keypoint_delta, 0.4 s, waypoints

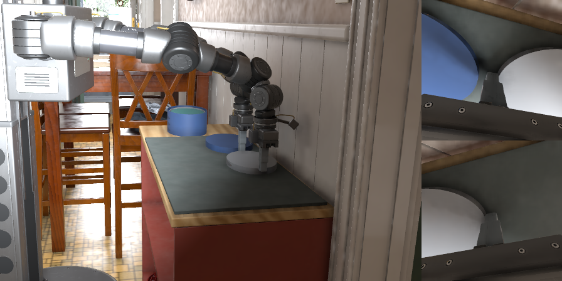R 165 415 1403, 0 100 0, 22 0 -98, 0. L 116 414 1625, 0 100 0, 22 0 -98, 0. Base. Camera 451, 1 23 97, 100 -2 0

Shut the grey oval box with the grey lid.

R499500505500500503502499494 L500500495502500501502500501 B500500500
